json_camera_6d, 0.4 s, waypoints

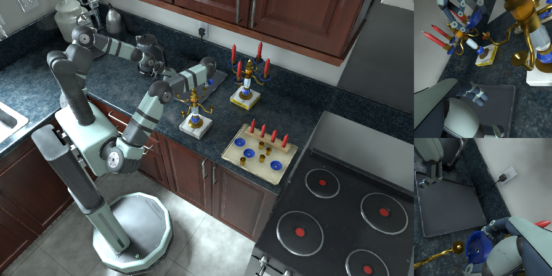R 2 -279 1444, 3 63 78, 6 -78 62, 45, tips 13 11 104, 20 68 105, 5 68 105, -9 35 50. L -185 -281 1531, 1 61 79, -93 29 -21, 45, tips 13 -11 104, 20 -68 105, 5 -68 105, -8 -34 56. Base. Camera 1212, -1 -62 -78
{"right": {"position": [0.002, -0.279, 1.444], "rotation": [-0.998, -0.028, 0.057, 0.057, -0.779, 0.625], "gripper": 0.045, "thumb": [0.013, 0.011, 0.104], "index": [0.020, 0.068, 0.105], "middle": [0.005, 0.068, 0.105], "ring": [-0.009, 0.035, 0.050]}, "left": {"position": [-0.185, -0.281, 1.531], "rotation": [0.356, 0.736, -0.576, -0.934, 0.287, -0.210], "gripper": 0.045, "thumb": [0.013, -0.011, 0.104], "index": [0.020, -0.068, 0.105], "middle": [0.005, -0.068, 0.105], "ring": [-0.008, -0.034, 0.056]}, "base": [0.000, 0.000, 0.000]}

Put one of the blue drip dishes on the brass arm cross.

{"right": {"position": [-0.012, -0.269, 1.463], "rotation": [-0.994, 0.017, 0.111, 0.060, -0.758, 0.649], "gripper": 0.030, "thumb": [0.013, 0.016, 0.104], "index": [0.019, 0.065, 0.105], "middle": [0.005, 0.064, 0.104], "ring": [-0.009, 0.035, 0.050]}, "left": {"position": [-0.186, -0.282, 1.532], "rotation": [0.356, 0.736, -0.576, -0.934, 0.288, -0.210], "gripper": 0.045, "thumb": [0.013, -0.010, 0.104], "index": [0.020, -0.068, 0.105], "middle": [0.005, -0.068, 0.105], "ring": [-0.008, -0.034, 0.056]}, "base": [0.000, 0.000, 0.000]}
